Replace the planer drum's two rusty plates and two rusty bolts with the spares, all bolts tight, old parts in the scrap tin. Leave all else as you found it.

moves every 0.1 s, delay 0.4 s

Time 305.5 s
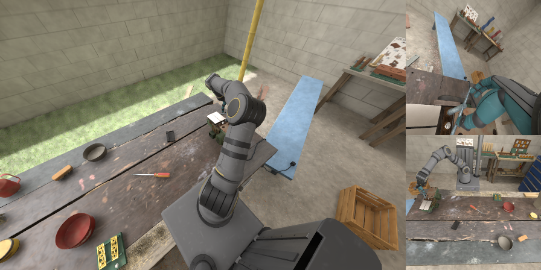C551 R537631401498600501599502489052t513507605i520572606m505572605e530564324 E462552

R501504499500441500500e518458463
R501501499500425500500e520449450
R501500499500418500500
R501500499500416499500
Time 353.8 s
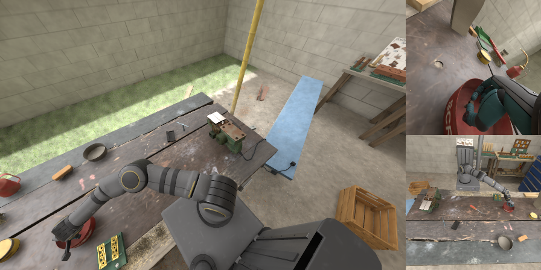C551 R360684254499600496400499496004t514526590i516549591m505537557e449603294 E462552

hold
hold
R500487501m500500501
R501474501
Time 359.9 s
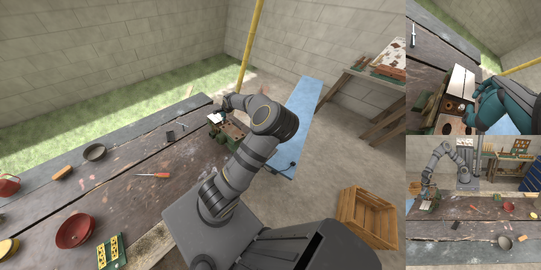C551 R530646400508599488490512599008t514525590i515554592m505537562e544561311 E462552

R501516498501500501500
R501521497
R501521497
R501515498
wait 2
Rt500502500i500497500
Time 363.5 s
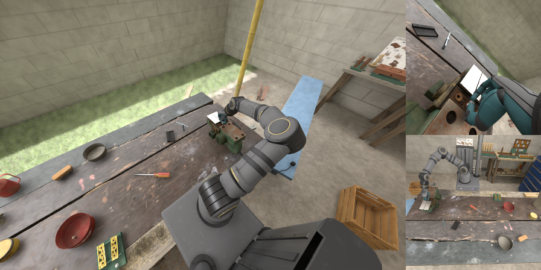C551 R529653399508599488447514584002t514527590i515547591m505537556e560578313 E462552

hold
R500500500
Rm500500501
R500498500
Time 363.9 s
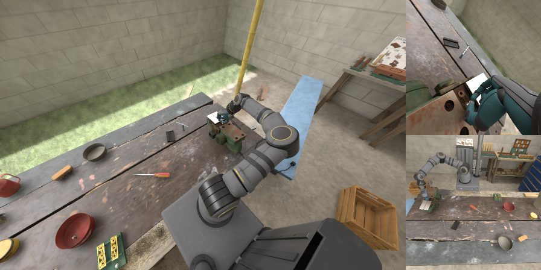C551 R529653399508599488424513563002t514527590i515547592m505537556e563587316 E462552

R499497501
R499495501
R499494501
R499493501
R499493501
R499493501
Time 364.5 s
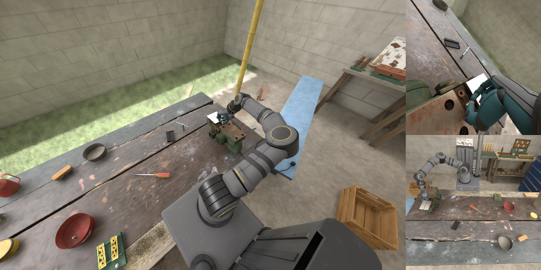C551 R529653399508599488423513563002t514527590i515547592m505537557e563587316 E462552

R499494501
R499495501
hold
hold
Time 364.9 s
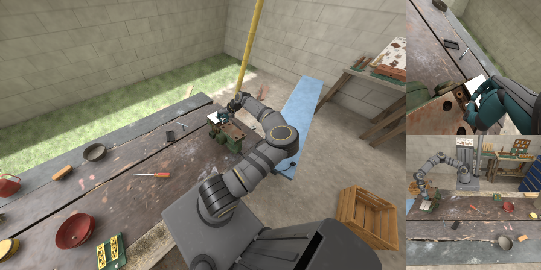C551 R529651399508599488423513563002t514527590i515547592m505537557e563587316 E462552

hold
hold
R498493499500501500500
R496487499501503500500
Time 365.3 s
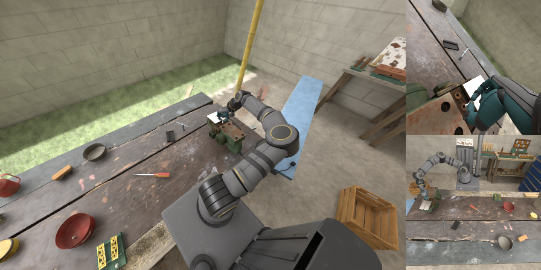C551 R529650400508599488423513563002t514527590i515547592m505537557e563586316 E462552

R495485498501506500500
R494488498501509500500
R493492497501513501500e499487490
R492494496501515501500e499485488
R491494496502517501500
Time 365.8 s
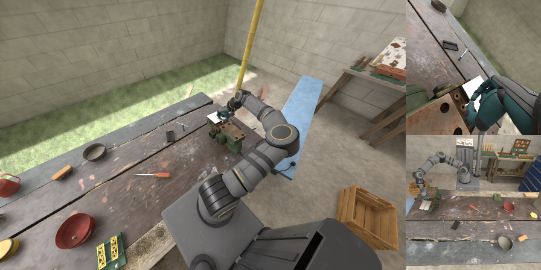C551 R529648399507599488424513563002t514527590i515547592m505537557e562585315 E462552

R489494495502518501500
R489495495502519501500
R489495495502519501500
R489495495502519501500
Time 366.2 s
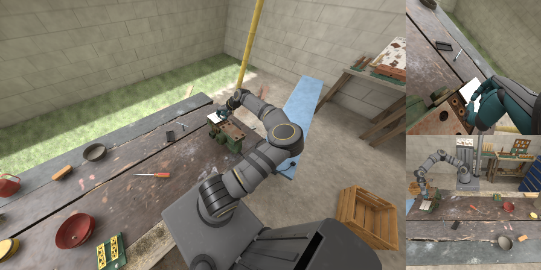C551 R527645399506599489431512572002t514527590i515547592m505537557e562581312 E462552

R489495495502518501500
R489496495502518501500
R489496495502518502500
R488496495502519502500
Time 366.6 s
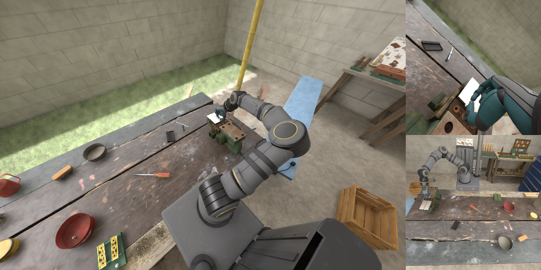C551 R524643397503599490446510584002t514527590i515547592m505537557e560574309 E462552

R488497495502519501500
R487497495502519501500
R486498495502518500500
R484499494502518500500
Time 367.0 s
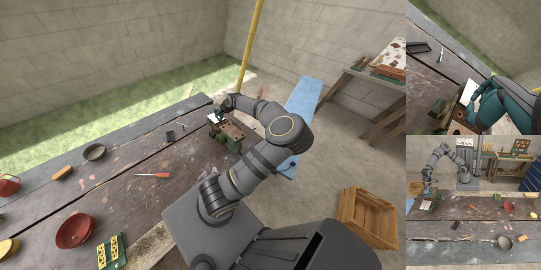C551 R521642396500600492463508593002t514527590i515547592m505537557e554566306 E462552

R482499493502518500500
R481500493503519500500
R480501493503519500500t501503499i500499500
R480502493503519500500
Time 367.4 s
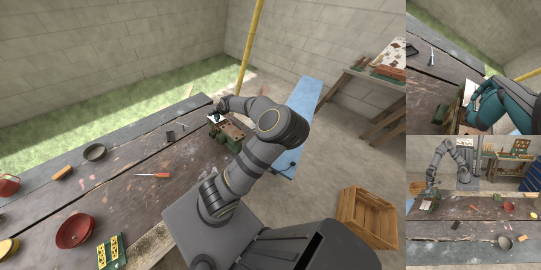C551 R517641394497600494482505598002t514527590i515547592m505537557e544557304 E462552

R481503494503518500500
R483505494503517500500
R484509495502515500500
R483518493502511500500e488502509
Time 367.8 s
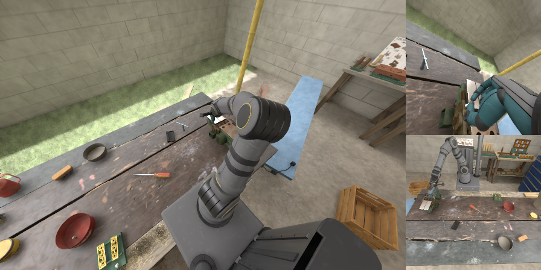C551 R512642392496600497502503600002t514528590i515547592m505537557e529551303 E462552

R481529492501508500500e493506517
R480539491e496510524
R480545491501503500500e498514530
R481547491e500517533
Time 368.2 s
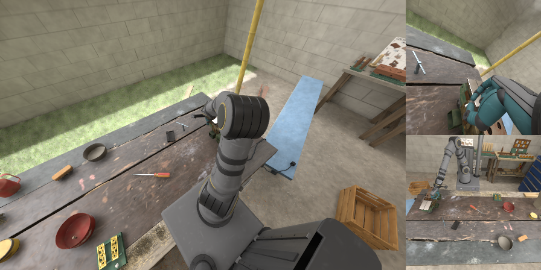C551 R507643390496600500519500598001t515528590i515548592m505537557e519548303 E462552

R482548491502502500500e502521535
R482548490e503524537
R483548491501502500500
R484546492
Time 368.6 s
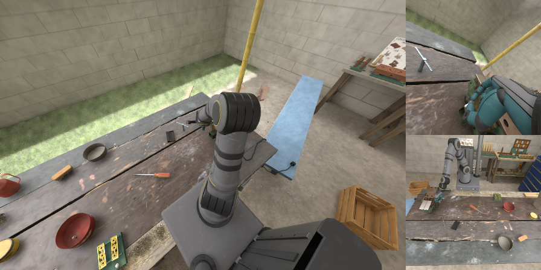C551 R501653387496600501526500597001t515528590i515548592m505537557e518551309 E462552

R486544493501501500500
R490539495501501500500
R494532496
R497521498
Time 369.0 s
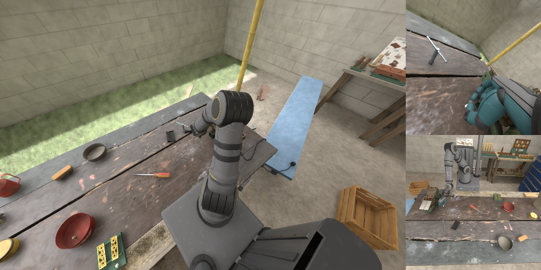C551 R496668384497600502528498596001t515528590i515548592m505537557e518557320 E462552

hold
hold
R500502500
hold
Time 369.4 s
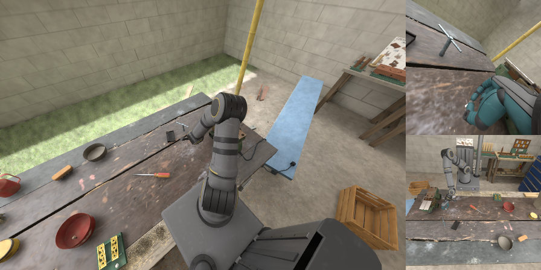C551 R493681382497600503529498596001t515528590i515548592m505537557e518566330 E462552

hold
hold
hold
hold
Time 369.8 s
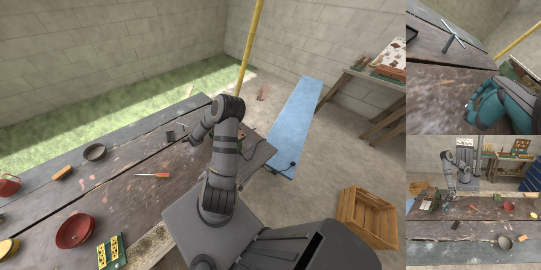C551 R492683382497600503529498596001t515528590i515548592m505537557e519569332 E462552

R500502500502500499500
R500505499503500498500
R499506499
R499505499503500499500
R499504500
R500502500t500501499i501497498
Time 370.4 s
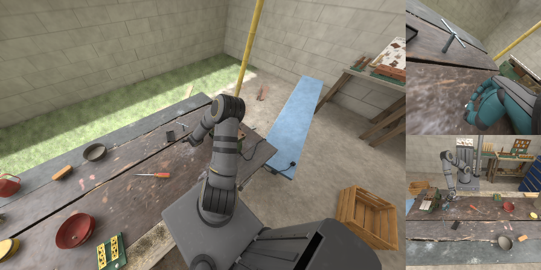C551 R492684382497600504529497596001t515528590i515548592m505537557e519569332 E462552

hold
hold
hold
hold
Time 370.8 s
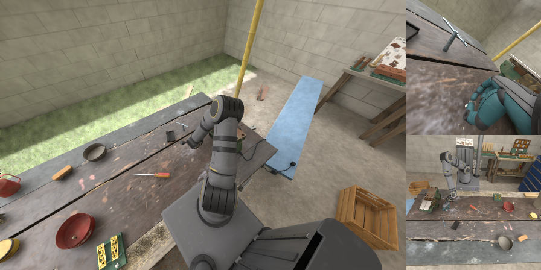C551 R492685382498600507529494595001t515528590i515548592m505537557e518571333 E462552

R500501500
hold
hold
hold
